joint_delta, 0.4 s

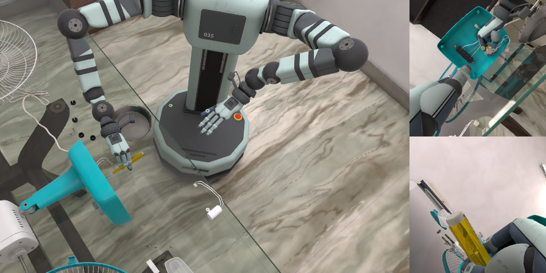R joints 96 56 33 97 -42 5 -92, 577 -219 59, 56 38 -74, 61 41 68, 0, tips 14 35 103, 15 42 104, 5 39 52, -9 36 47. L joints 120 33 44 144 15 49 -50, 386 34 101, 23 -18 -96, -74 60 -29, 24, tips 47 -87 62, 23 -122 80, 4 -126 89, -15 -121 82. Torso joints 639. Camera 1059 -27 1133, -51 3 -86, -13 99 11

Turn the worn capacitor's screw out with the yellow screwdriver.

R629478458528697501558500t503529483i505475484m500499501r500500500 L500499500499500499500500t500500501i500500500m500497496r500500500
